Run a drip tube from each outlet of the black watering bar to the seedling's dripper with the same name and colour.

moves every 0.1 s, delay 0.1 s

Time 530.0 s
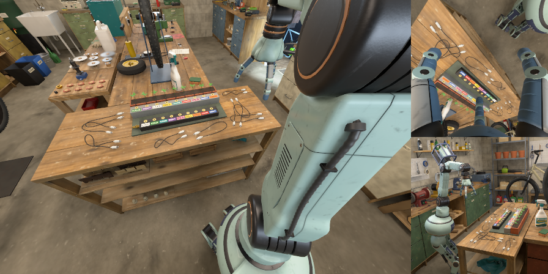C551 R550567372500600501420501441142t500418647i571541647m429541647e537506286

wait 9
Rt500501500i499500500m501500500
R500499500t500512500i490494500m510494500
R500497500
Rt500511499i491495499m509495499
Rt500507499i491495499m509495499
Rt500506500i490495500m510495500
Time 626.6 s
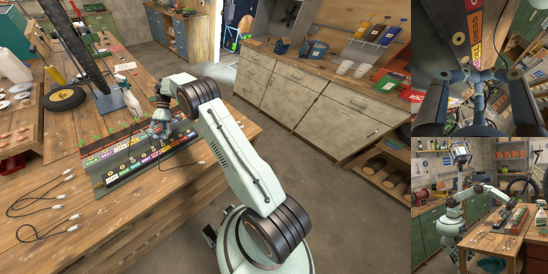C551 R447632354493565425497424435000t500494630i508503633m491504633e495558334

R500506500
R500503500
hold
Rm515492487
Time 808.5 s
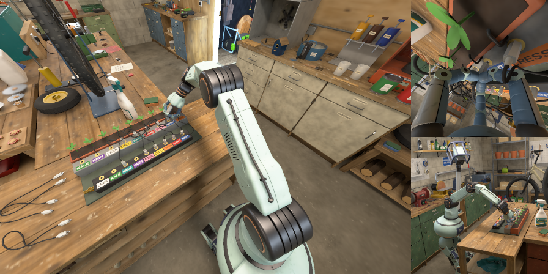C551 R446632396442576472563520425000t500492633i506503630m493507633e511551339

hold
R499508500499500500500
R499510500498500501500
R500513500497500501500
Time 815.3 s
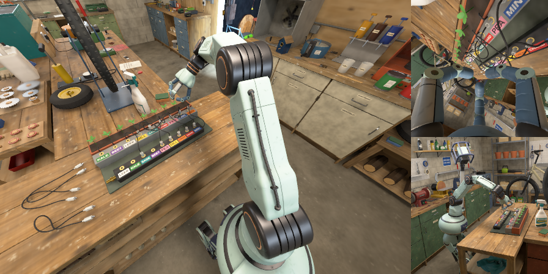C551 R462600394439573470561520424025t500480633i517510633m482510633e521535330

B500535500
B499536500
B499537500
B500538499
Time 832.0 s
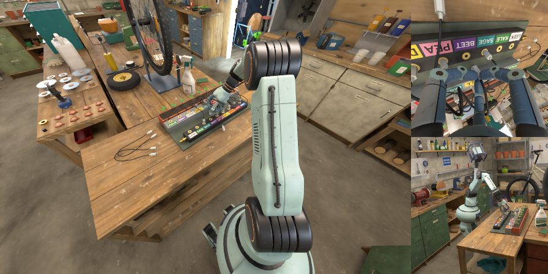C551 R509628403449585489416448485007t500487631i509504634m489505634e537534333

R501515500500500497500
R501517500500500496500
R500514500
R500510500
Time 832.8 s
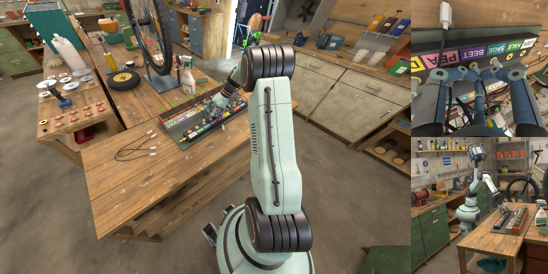C551 R509637404453588490414452484007t500488630i509505634m489506634e536537336

R500517500t500508495i483489486m517490486
R499519500
Rt500507496
R499513501
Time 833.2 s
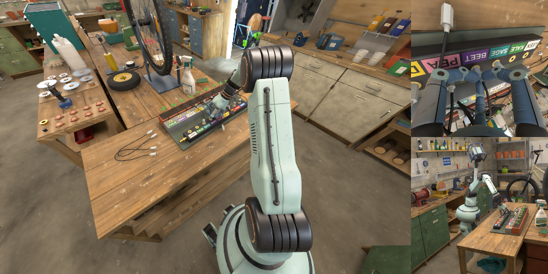C551 R509639404453588491414452484008t500490629i510508633m489508633e536538337

R499507501
R499500501
R499497501
R499495501
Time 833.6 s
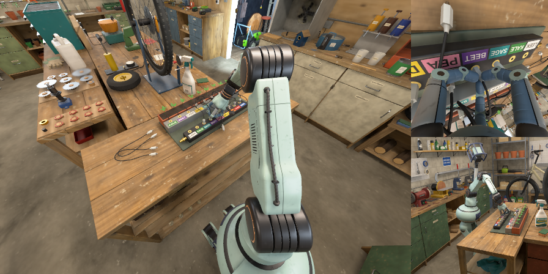C551 R509639403453588490413452485007t500489630i509506634m489507634e536537336

hold
hold
Rt500510494i482490484m518490485
hold
hold
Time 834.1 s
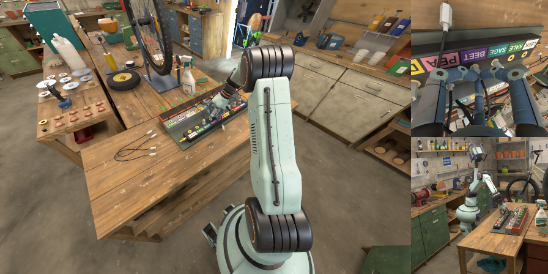C551 R509638403453588490413452485006t500488631i509504635m490505635e536537335

R500499500
R500501500
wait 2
R500500500t500509494i484491485m516491485
Rt500502498i493497492m507496492
R500499500t500494500i505503496m497503496
R501497501t500492502i509506498m493505498
R506491501t500491502i510507499m492506499
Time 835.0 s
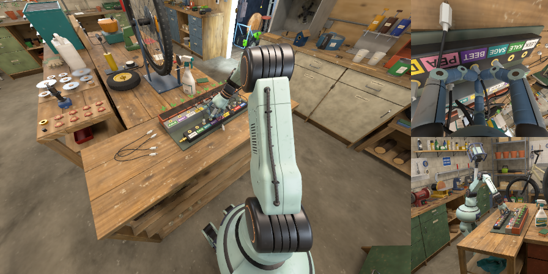C551 R509638403453588490413452485009t500486631i510505632m489506632e536537335

R510485501t500495501i507504501m493504501
R514479502t500499500i502501501m495503501
R516476503
R519474501m499500500
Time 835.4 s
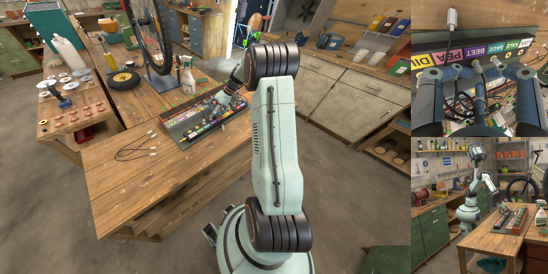C551 R513632404453588490413452485026t500479633i518510632m482511632e538535334

R520474497m501499500
R523475488
R524477480
R524480476
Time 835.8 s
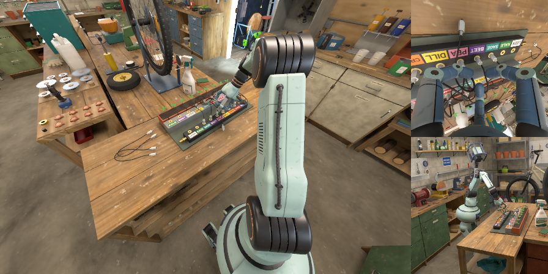C551 R522621402453588490413452485025t500480633i518510633m481511633e541530329

R522483476
R516487482
R510492489
R505497495
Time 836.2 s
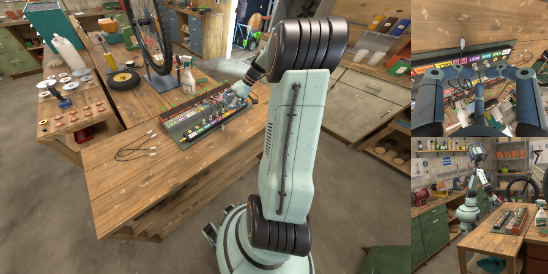C551 R531613392453588491413452485025t500480633i518510633m482511633e544522320

hold
hold
hold
R500505500498503500500
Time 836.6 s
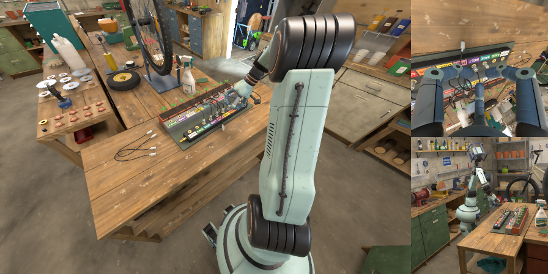C551 R532612391453588490413452485025t500480633i518510633m482511633e544522320

R501510501496508499500
R501514501493515499500
R501516501491522498500
R501518501490526498500
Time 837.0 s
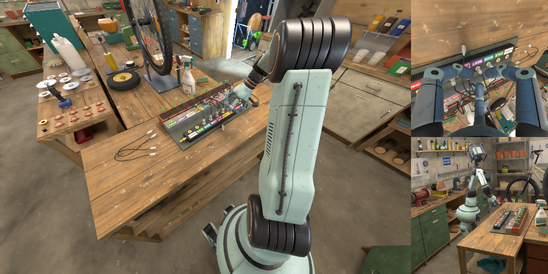C551 R533617391453588491412453503025t500480633i518510633m482511633e545523321

R502519501489527498500
R502519501489527498500
R502519502489527497500
R501519502489527498500
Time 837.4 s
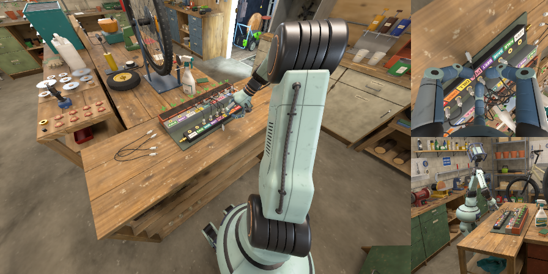C551 R533625392453588496421459545025t500480633i518510633m482511633e545524322

R501519501489527498500
R502520501490526498500
R502520501491522499500
R501517501494513499500
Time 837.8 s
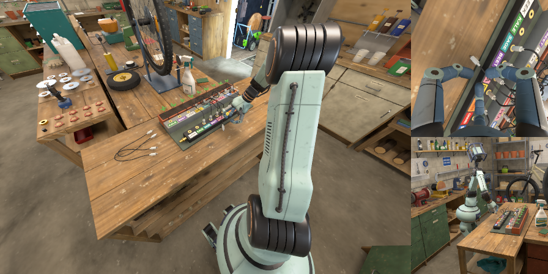C551 R534635393454589501447473580025t500480633i518510633m482511633e546526326

R501512501
R501507501
hold
hold
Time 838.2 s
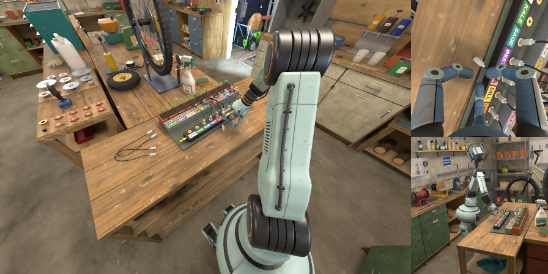C551 R535639393455589500450475583025t500480633i518510633m482511633e546528327

hold
R497504500
R494510501
R490517502
R487522502
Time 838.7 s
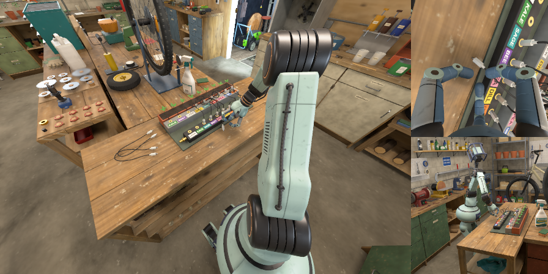C551 R533641394455589501450474583025t500480633i518510633m482511633e545530329

R487522502
R489518502
R492512502
R495507502
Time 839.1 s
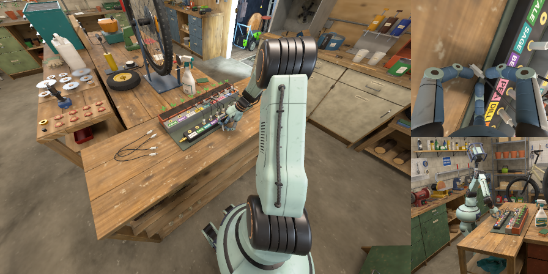C551 R528650394455589500450475583025t500480633i518510633m482511633e543534333

hold
R499501501
hold
Rt500499500i495498500m504498500
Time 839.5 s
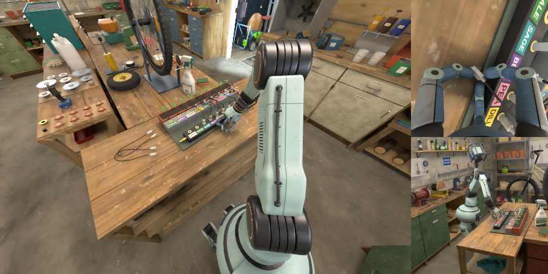C551 R527651395455589500450475583025t500480632i518510633m482510633e543534333

hold
Ri495498500m504498500
Ri495498500m504498500
Ri499500500m504498500
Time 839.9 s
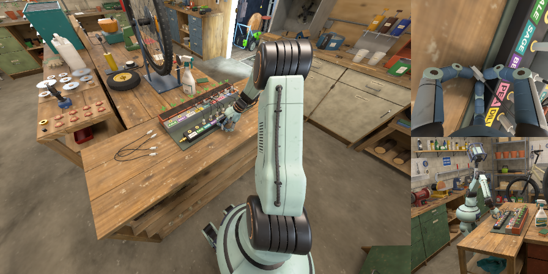C551 R527651395455589501450474583020t500479632i514508633m485509633e543534333

Rm504498500
Rm504497500
Rt500502499i497498498m502499498
Rt500504498i494496496m504498496
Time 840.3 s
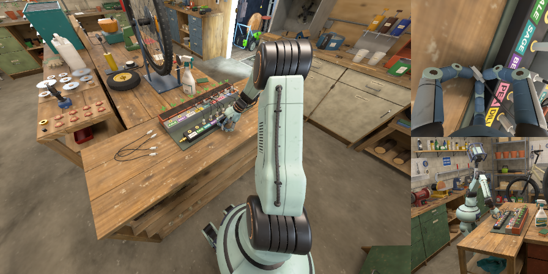C551 R527651395455589500450475583017t500479632i513507633m489506633e543534333

Rm503498497
Rt500504499i494497497m504498497
Rm504498498
hold
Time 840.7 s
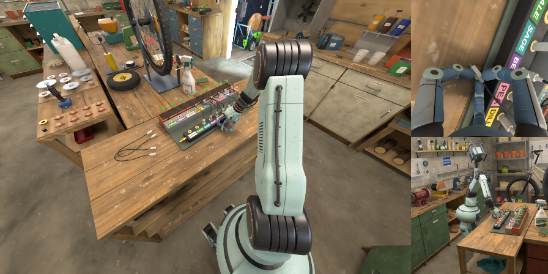C551 R527651395455589500450475583013t500481631i511507632m489506632e543534333

hold
R500500500
R501498499
R503494497t500502500
